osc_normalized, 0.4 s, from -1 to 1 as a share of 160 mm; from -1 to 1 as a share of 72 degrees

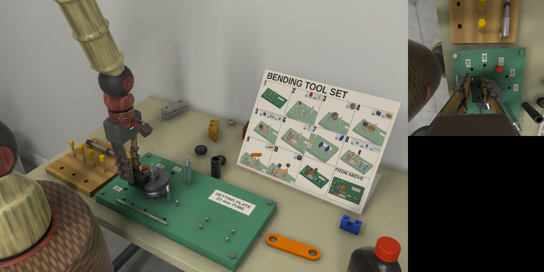R 363 119 95, 0 1 -100, 96 28 0, 25. Base. Camera -3 -655 754, 53 65 -55, 76 -65 -3

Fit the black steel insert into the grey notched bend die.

[0.001, 0.002, -0.045, 0.000, 0.000, 0.000, 1.00, 0.000, 0.000, 0.000]
